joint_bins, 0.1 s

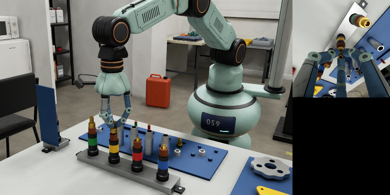R joints 21 45 57 3 71 163, 592 -223 143, 0 0 -100, -100 8 0, 6, tips 0 -12 146, 9 5 146, -10 6 146. Torso joints 277. Base. Camera 1252 136 469, -88 -35 -32, -37 93 2

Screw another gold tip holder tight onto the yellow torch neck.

128 128 128 128 128 106 16 128 126 129 131 130 129 126 130 129 128 128 128 128
